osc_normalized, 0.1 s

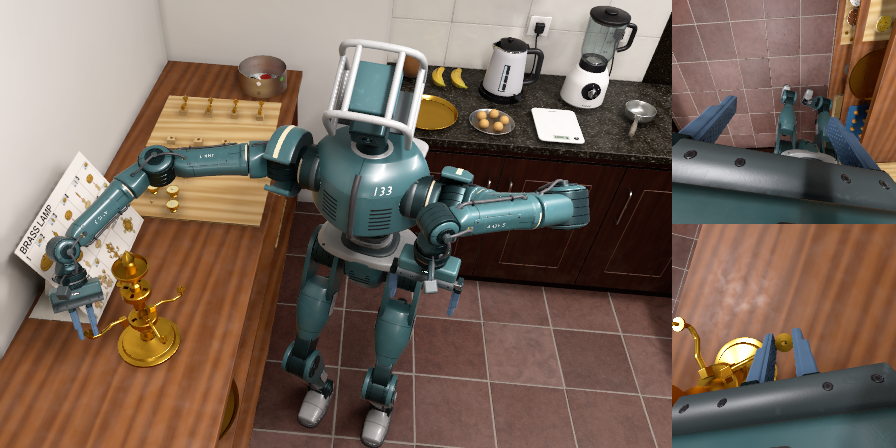R 555 -510 171, 35 36 -87, 71 -70 0, 21. L 381 228 443, 0 0 -100, 0 -100 0, 110. Base. Camera 1220 319 1407, -69 -23 -68, -36 93 4

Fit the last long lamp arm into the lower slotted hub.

[-0.001, -0.002, 0.003, 0.000, 0.000, 0.000, 1.00, 0.000, 0.000, 0.000, 0.000, 0.000, 0.000, -1.00, 0.000, 0.000, 0.000]
